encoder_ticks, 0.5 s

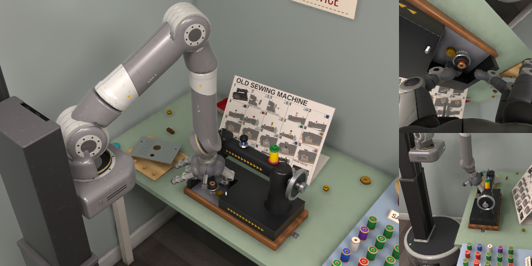R joints 23 47 0 132 -55 -24 -76, 473 -80 91, 30 21 -93, -52 86 3, 38, tips 0 -33 158, 30 122 160, 0 29 160, -30 123 159. Torso joints 862. Base. Camera -494 -939 1321, 57 54 -62, 67 -74 -2
2307,2585,2049,3545,1425,1776,1179,38,0,-33,158,30,122,160,0,29,160,-30,123,159,862,0,0,2048

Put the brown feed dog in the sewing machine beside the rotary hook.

2101,2512,2046,3631,1730,1783,1205,41,0,-34,158,30,125,156,0,30,160,-30,124,157,862,0,0,2048
